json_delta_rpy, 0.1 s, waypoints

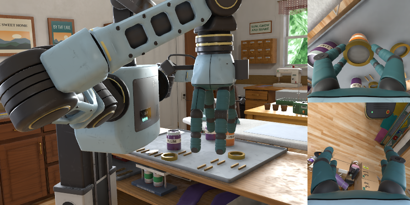R 368 -331 314, 0 0 -100, 0 100 0, 112, tips 19 -66 131, 19 66 131, -19 66 131, -19 -66 131. L 259 665 111, 0 0 -100, 53 -85 0, 54, tips 19 34 130, 19 -36 131, -19 -36 131, -19 35 131. Base. Camera 455 -846 445, -35 93 -14, 94 35 -4

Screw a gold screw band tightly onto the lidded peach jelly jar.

{"right": {"position": {"x": 0.1, "y": 0.0, "z": 0.0}, "rotation": {"roll": -0.1, "pitch": 0.1, "yaw": 0.0}, "thumb": {"thumb_x": 0.0, "thumb_y": 0.1, "thumb_z": 0.0}, "index": {"index_x": 0.0, "index_y": -0.1, "index_z": 0.0}, "middle": {"middle_x": 0.0, "middle_y": -0.1, "middle_z": 0.0}, "ring": {"ring_x": 0.0, "ring_y": 0.1, "ring_z": 0.0}}, "left": {"position": {"x": -1.8, "y": -0.5, "z": -3.8}, "rotation": {"roll": -0.2, "pitch": 0.2, "yaw": -47.8}, "grip": 0.35, "thumb": {"thumb_x": -0.3, "thumb_y": -26.6, "thumb_z": -7.9}, "index": {"index_x": 0.0, "index_y": 42.4, "index_z": -15.9}, "middle": {"middle_x": 0.0, "middle_y": 43.3, "middle_z": -15.9}, "ring": {"ring_x": 0.0, "ring_y": -41.3, "ring_z": -15.3}}, "base": {"forward": 0.2, "left": -0.3, "turn_left": 0.0}}
